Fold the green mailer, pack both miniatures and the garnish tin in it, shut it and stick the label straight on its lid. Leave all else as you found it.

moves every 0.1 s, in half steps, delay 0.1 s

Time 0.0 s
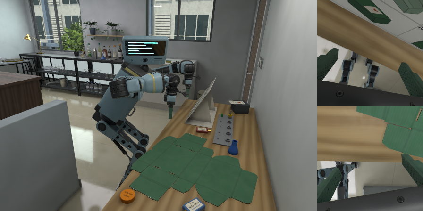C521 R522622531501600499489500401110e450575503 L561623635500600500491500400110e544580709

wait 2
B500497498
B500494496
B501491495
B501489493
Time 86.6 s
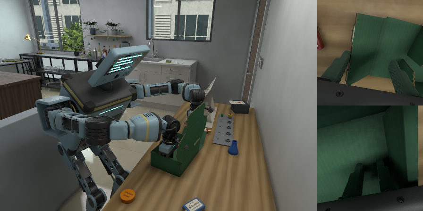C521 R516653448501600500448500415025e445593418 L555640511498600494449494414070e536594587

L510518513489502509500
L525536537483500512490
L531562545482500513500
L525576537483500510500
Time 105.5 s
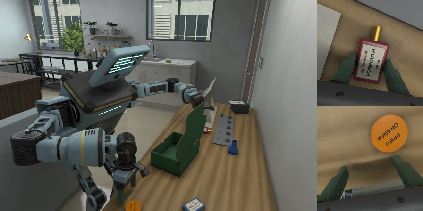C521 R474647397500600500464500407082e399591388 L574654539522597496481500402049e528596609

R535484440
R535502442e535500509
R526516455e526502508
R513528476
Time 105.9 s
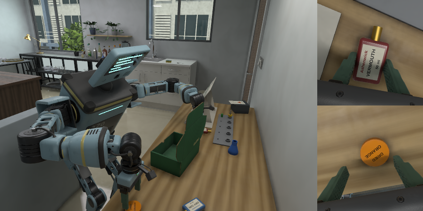C521 R480644387500600500464500407082e404591390 L574654539522597496481500402049e528596609

R505536491
R499532498
R500522500
R500518500
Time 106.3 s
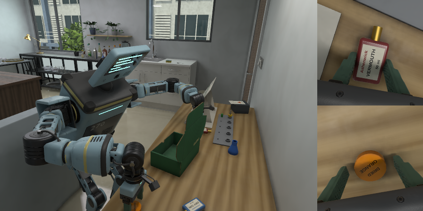C521 R482651383500600500464500407082e406594390 L574654539522597496481500402049e528596609

R500516500
R500508500
hold
hold
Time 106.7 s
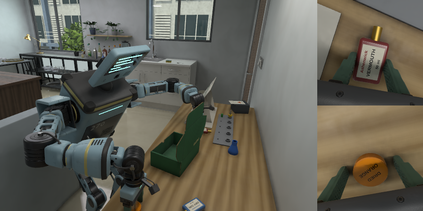C521 R482654383500600500464500407082e406595390 L574654539522597496481500402049e528596609

R500500500499500498472
hold
hold
hold
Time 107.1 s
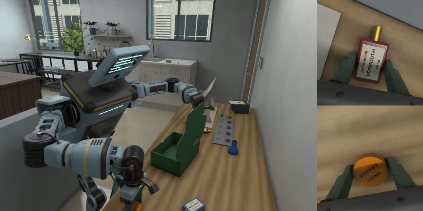C521 R482654383501600500464500407057e405595390 L574654539522597496481500402049e528596609

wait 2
R500500500501498502496
hold
R500500500500500500500
hold
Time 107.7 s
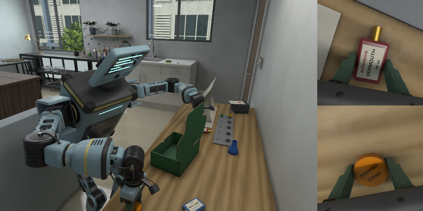C521 R482654383500600500465500406057e406595390 L574654539522597496481500402049e528596609

hold
hold
hold
R500478500 L495478502
R500456500 L490458502
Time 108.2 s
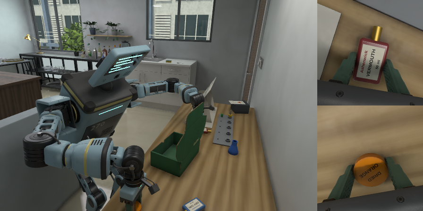C521 R482652383500600500465500406057e405594390 L574653539522597496481500402049e528596610

R500444500 L488446503
R501446506 L487448501
R512440536501504502500e513466509 L481450493499510503500e498494501
R521436572500510504500e527460516 L473456484499520503500e497486499
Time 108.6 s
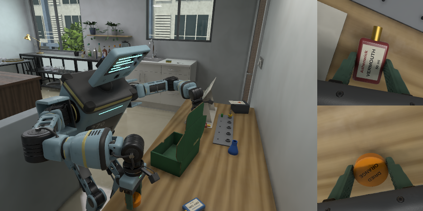C521 R482642385500600500464500407057e405591390 L571643539522597495481500402049e527594611

R528444595500512504500e536464521 L469466479501524502500e499482498
R531458607501510502500e541472523 L470472476500522500500
R532470610501510502500e550476528 L471480474500520500500
R535474611501510502500e552478532 L470480472500518500500
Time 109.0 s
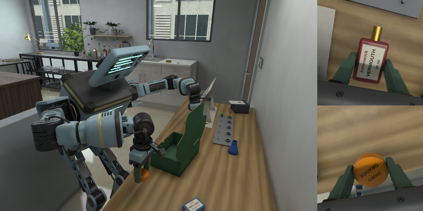C521 R489630408498600500456499410057e415582396 L564635534520598491463499407049e527591610

R536474613501510502500e554476537 L468482473500518500500
R534476614500512500500 L469484475500518500500
R531478613500512500500 L469486475500516500500
R533478612500512500500 L468484473500516500500
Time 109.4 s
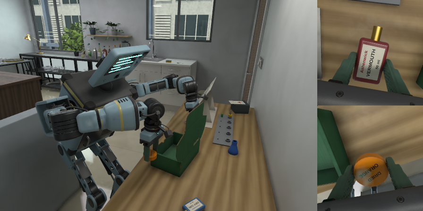C521 R497625433497600500449498414057e427578405 L558632528519598489451500413049e528589607

R533478612500514500500e555474559 L468482473500518500500
R532478615499516498500 L468482473500518500500
R531476613500516496500 L468484473500518500500
R531476613500516496500 L467482471499518498500
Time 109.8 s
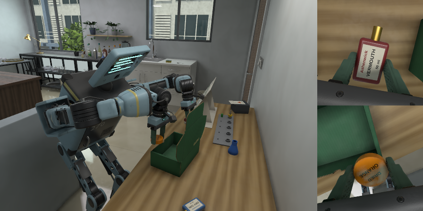C521 R504620458498600500439499420057e439573418 L551628522518598487440500420049e530587604

R531476611500518496500e545478576 L465480472499520498500
R526476607498518496500e541476580 L464482474500518500500
R515484568498512496500e520484548 L478488486500512500500
hold
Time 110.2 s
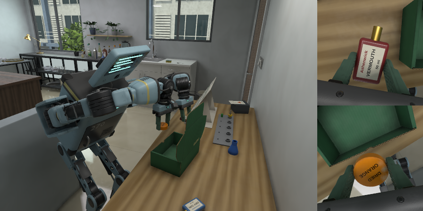C521 R509615479500600499430499428057e448569433 L544625517517597484431500428049e531585600

R501500497502500499500
hold
L500500500
hold
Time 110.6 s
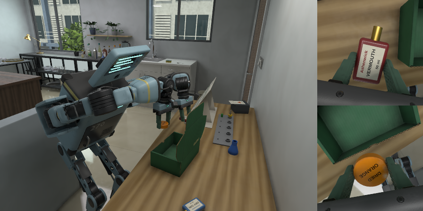C521 R509615478500600500430500428057e447569433 L544625517516597484430500428049e531585600

hold
L500500500
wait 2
B501498502
B505493507
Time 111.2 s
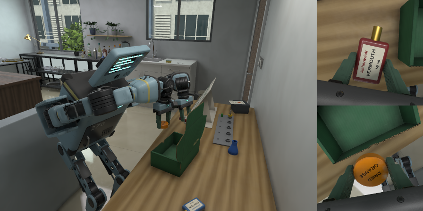C521 R509615478500600500430500428057e447569433 L544625517516597484430500428049e531585600

B510486515
B516479522
B520473528
B523470533
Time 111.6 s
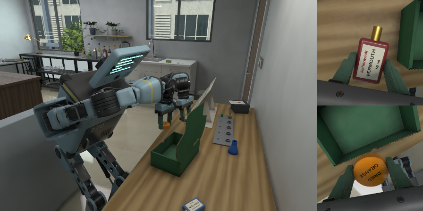C521 R512615476500600500434500425057e451569428 L545625516517597485434500425049e528585599

B524468535
B524468535
B523469534
B521472531
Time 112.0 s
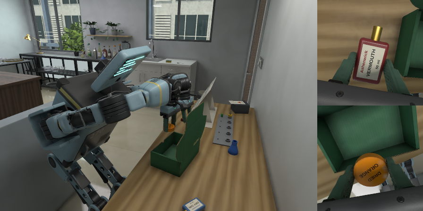C521 R518615469500600500443500418057e465569415 L546625513519597487443500418049e519585593

L501500502 B517477525
B512484518
B507491511
hold
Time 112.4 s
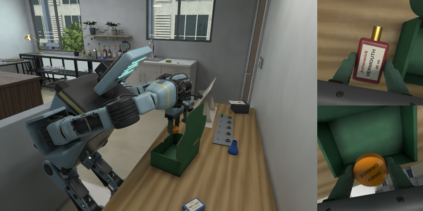C521 R522616467500600500448500414057e472569409 L548625512520597489448500414049e515585591

hold
hold
hold
hold
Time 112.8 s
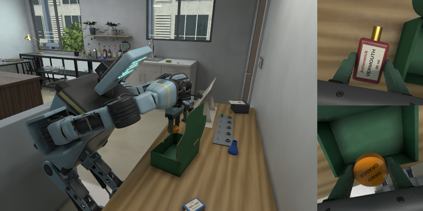C521 R522615467500600500448500414057e472569409 L547625513520597488448500414049e515585591

hold
hold
R496552499
R492600500
R494614499e513548483
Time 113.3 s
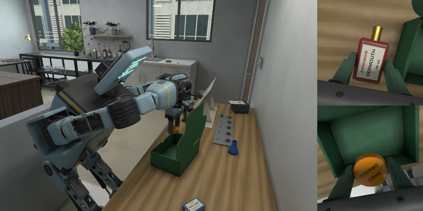C521 R521623467500600500448500414057e473574407 L547625513520597488448500414049e515585591

R498598500
R498590500
R498584498
R500560498
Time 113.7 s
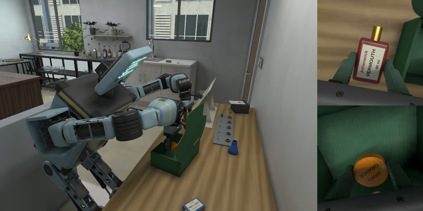C521 R521644467500600500448500414057e476583405 L547625513520597488448500414049e515585591

R500532500
R500518502
R500516500
R500510500
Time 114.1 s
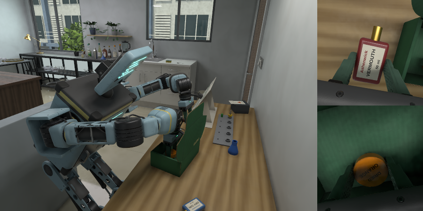C521 R521652467500600500448500414057e477587405 L547625513520597488448500414049e515585591

R500504500500500500510
R500500500500500500508
Re498492500
hold
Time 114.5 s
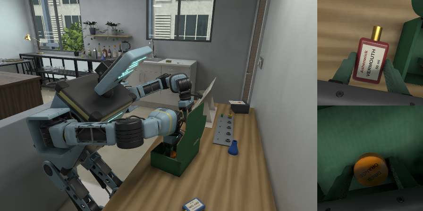C521 R521653467500600500448500415065e477586405 L547625513520597488448500414049e515585591

hold
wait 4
R500500502
hold
hold
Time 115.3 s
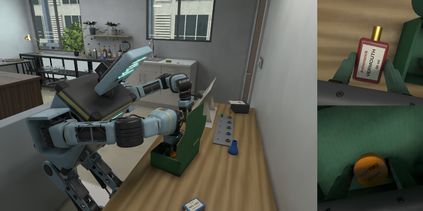C521 R521653467500600500448500414065e477586406 L547625513520597488448500414049e515585591

hold
R500456500
R500410500
R502388500
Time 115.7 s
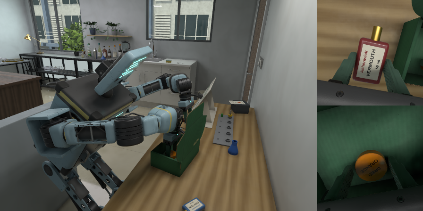C521 R521643467500600500448500414065e476582405 L548625513520597488448500414049e515585591

R499396494500496500500e484446501 L498500498
R491408463502480502500e474452471 L494500483
R482422428504464499500 L489500467
R475438405507458496500 L485500458
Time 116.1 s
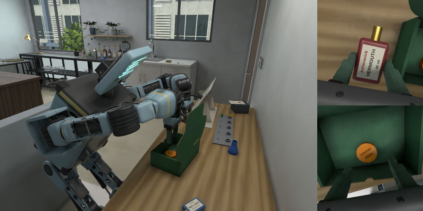C521 R519625462500600501457501410065e472574403 L547625511520597488448500414049e516585590

R471450398507458496500 L485500458
R473462395507458495500 L486502460
R478474392509458492500e439514408 L486502460
R483486387506460491500e434518413 L485502458
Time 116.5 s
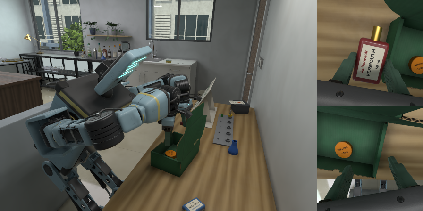C521 R513614437505600508492509401065e458574378 L543625501520597489448500414049e521583581

R489496384506462491504e436526423 L485500458
R500510386502460491500e445530438 L485500458
R510522388500460492504 L485500456
R527532393496462493500 L487502456
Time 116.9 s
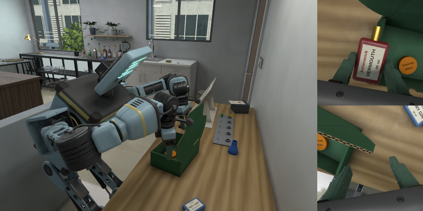C521 R512615415509599513518511402071e448578366 L541625492520597489448500414049e523582575

R543542400493462497500 L485504458
R560550414488462500500 L486502460e508488460
R573556428485464505500 L486502462e507488462
R583556445483468507500 L487500466e506492468
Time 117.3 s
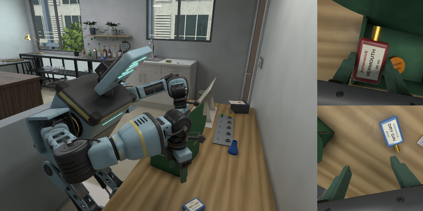C521 R524626393506600508547505412071e450587365 L537626482520597489448501414049e526579564

R584552461482474510503 L490500471e505496475
R559534478485482507500 L494500481e503496483
hold
R504500501
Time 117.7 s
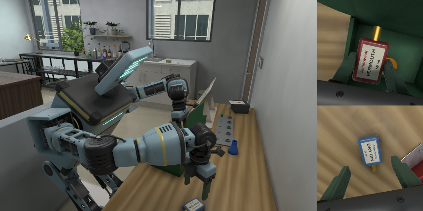C521 R536633387499600500558501419074e461589375 L536626478520597489448500414049e526579560

hold
hold
hold
hold
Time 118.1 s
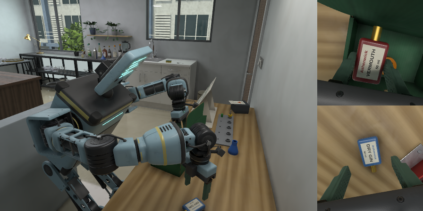C521 R536633387500600500558500419074e461589376 L536626478520597488448500414049e526579560

hold
hold
R500500500
L500500502
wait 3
R500520500 L500530500
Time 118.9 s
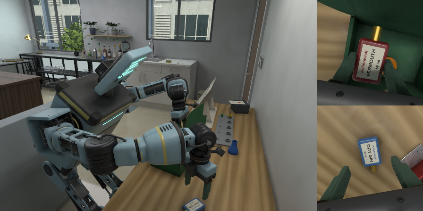C521 R536633387500600500558500419074e461589376 L536626478520597488448500414049e526579561

R500542500500502500500 L500560500
R500552500 L500574500
R500550500500502500500 L500572500
R498550498e497518495 L500572502e506532499
